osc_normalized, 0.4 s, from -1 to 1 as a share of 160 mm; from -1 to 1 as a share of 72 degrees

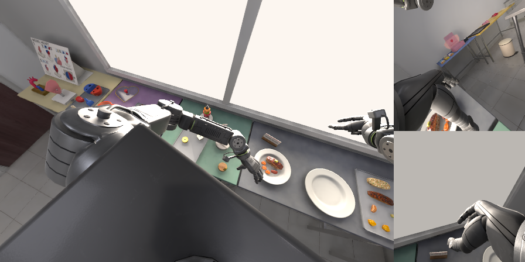R 592 -202 420, 24 51 -82, 91 -43 0, 21, tips 13 16 104, 13 63 105, 5 37 63, -9 34 55, -18 32 50. L 343 -80 163, -15 -21 -97, 6 97 -23, 81, tips 13 10 103, 18 -89 104, 3 -90 105, -11 -90 102, -24 -88 86. Base. Head 37 62. Camera 106 38 820, 38 29 -88, 60 -80 0

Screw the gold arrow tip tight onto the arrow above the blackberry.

[-0.001, 0.002, 0.001, 0.000, 0.000, 0.000, 0.48, 0.000, 0.000, 0.000, 0.000, 0.000, 0.000, 0.000, 0.000, 0.000, 0.000, 0.000, 0.000, 0.000, 0.000, 0.000, 0.055, 0.328, -0.188, 0.099, -0.093, -0.144, -1.00, 0.000, 0.000, 0.000, 0.000, 0.000, 0.000, 0.000, 0.000, 0.000, 0.000, 0.000, 0.000, 0.000, 0.000, 0.000, 0.000, 0.000, 0.000, 0.000, 0.000]
